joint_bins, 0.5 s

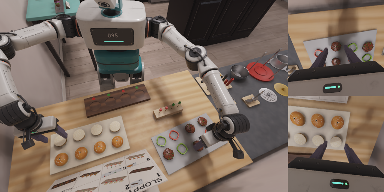R joints 107 37 -114 73 -73 81 -160, 563 -274 70, 0 0 -100, 20 -98 0, 74. L joints 98 27 -121 23 -63 87 -167, 629 417 67, 0 0 -100, 34 -94 0, 70. Torso joints 339. Base. Camera 774 89 736, -54 8 -84, 7 100 5

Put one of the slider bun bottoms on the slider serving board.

116 127 123 129 123 113 130 147 128 128 128 128 128 128 128 140 128 128 128 128
